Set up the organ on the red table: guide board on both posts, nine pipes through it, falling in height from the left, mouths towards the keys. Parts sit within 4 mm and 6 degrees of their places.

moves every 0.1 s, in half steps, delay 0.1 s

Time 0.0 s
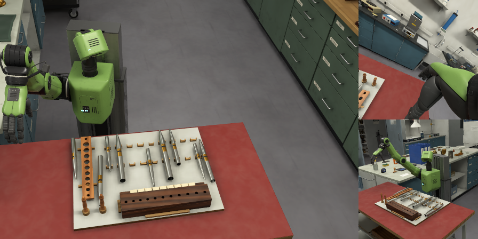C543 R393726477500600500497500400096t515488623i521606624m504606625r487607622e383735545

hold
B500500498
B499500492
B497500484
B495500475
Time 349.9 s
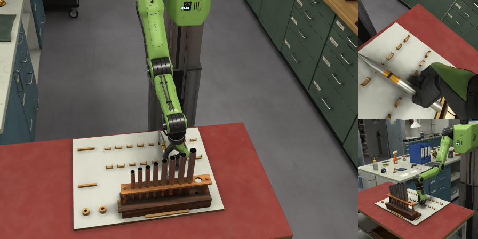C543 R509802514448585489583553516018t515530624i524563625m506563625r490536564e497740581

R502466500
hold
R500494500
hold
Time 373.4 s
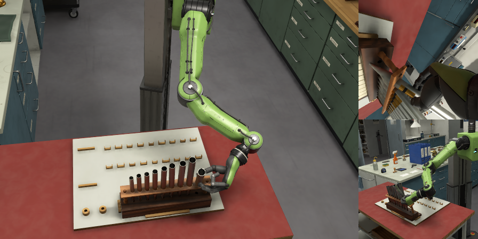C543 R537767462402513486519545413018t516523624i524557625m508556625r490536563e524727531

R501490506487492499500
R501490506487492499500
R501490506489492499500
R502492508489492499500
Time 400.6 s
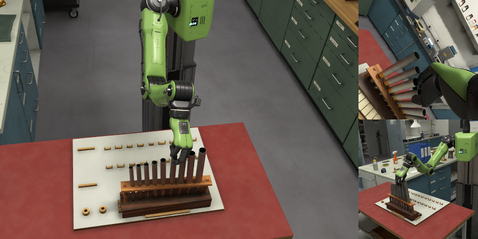C543 R513747470470594488538500407013t515529625i525557626m507559625r490540560e492742551

R503498503503506495500
R503498503501506496500
R503498503501504496500
R503500503501502498500
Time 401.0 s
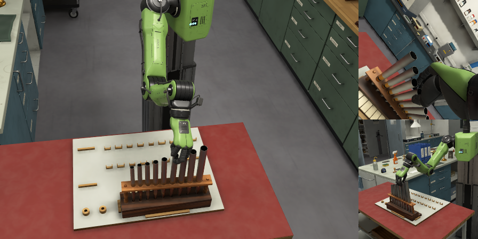C543 R514747470473596491533500405013t515529625i525557626m507559625r490540560e493742551

hold
hold
R499498496
R498498492
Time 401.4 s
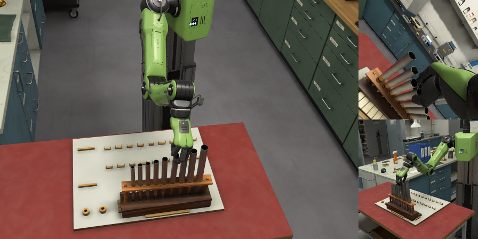C543 R514747471474596492532500405013t515529625i525557626m507559625r490540560e493742551

R496498491
R496500493500500500500
R497500495
R499498496
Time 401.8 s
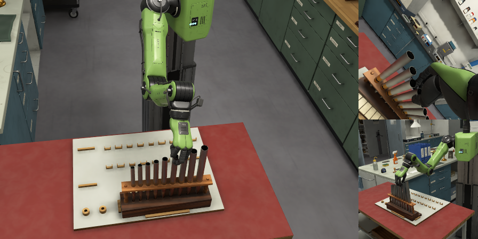C543 R514747469474596492531500405013t515529625i525557626m507559625r490540560e493741550

R499498496
hold
R500500500500500500500
hold
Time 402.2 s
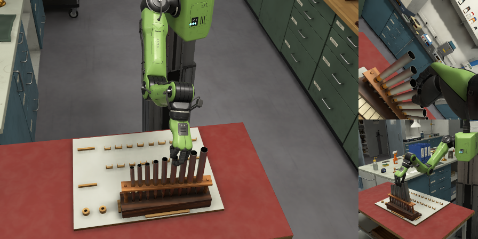C543 R513747468474596492531500405013t515529625i525557626m507559625r490540560e493740550

hold
hold
hold
hold
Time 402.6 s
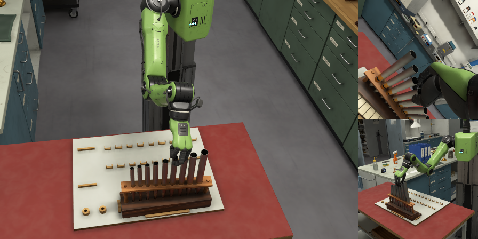C543 R513747468474596492531500405013t515529625i525557626m507559625r490540560e493740550

hold
hold
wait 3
R498498507
R495498514498500500500
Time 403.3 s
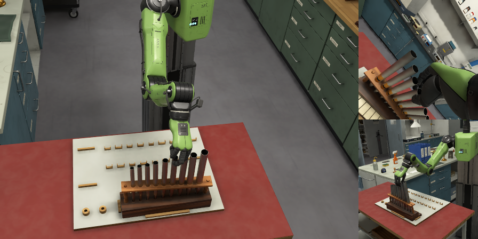C543 R513747469474596492531500405013t515529625i525557626m507559625r490540560e493740550

R496500516
R497500513
hold
hold
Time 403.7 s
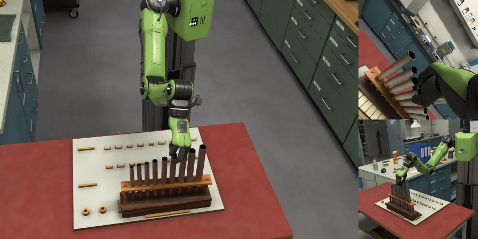C543 R513747471473596491531499405013t515529625i525557626m507559625r490540560e492742552

R501498498
R502498493
R502498491
R502500491
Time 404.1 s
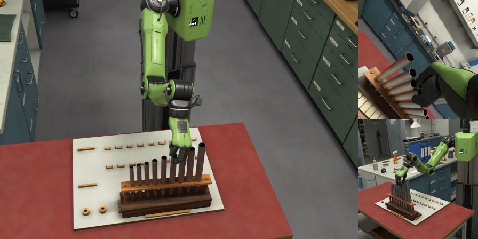C543 R513747470474596491531500405013t515529625i525557626m507559625r490540560e492742551

R502500493
R503500495
R501498498
R500498498
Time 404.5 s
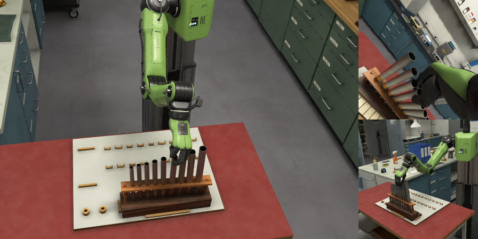C543 R513747469474596491531500405013t515529625i525557626m507559625r490540560e492741551

hold
hold
hold
hold
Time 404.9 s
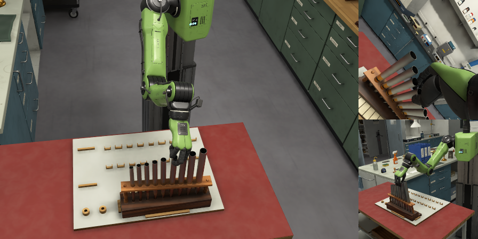C543 R513747469474596491531500405013t515529625i525557626m507559625r490540560e492741550

hold
hold
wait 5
R502500508
R502500514
